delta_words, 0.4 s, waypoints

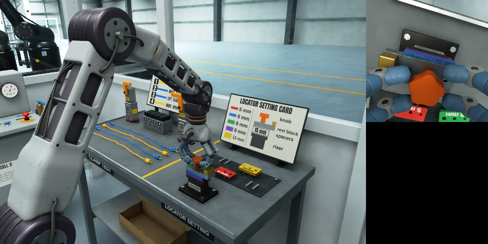R 37 468 871, 0 100 0, -88 0 48, 33, tips 18 -24 130, 18 25 130, -18 24 131, -18 -24 130. Base. Camera 588, -1 34 94, 100 3 0

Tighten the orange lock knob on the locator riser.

R right 0 ccw 52 close 8t500505500i500495500m500495500r500505500 B500500500
